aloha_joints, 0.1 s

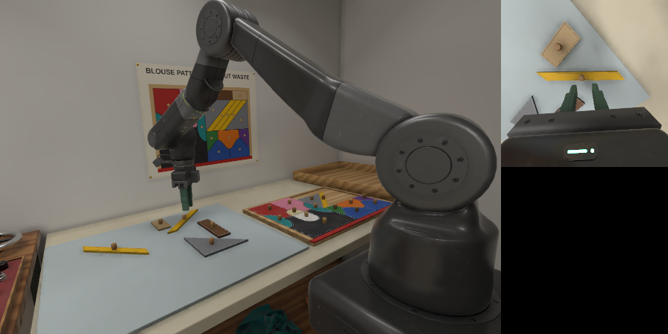R joints -17 63 56 0 61 -36, 705 128 861, 0 0 -100, 80 -61 0, 28. Torso joints 487. Base. Camera -90 387 1128, 83 -53 -18, -55 -84 -4
[-0.296, 1.106, 0.974, -0.004, 1.061, -0.621, 0.25, 0.487, 0.000, 0.000, 0.000]

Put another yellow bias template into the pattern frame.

[-0.313, 1.130, 0.943, 0.000, 1.063, -0.611, 0.25, 0.487, 0.000, 0.000, 0.000]
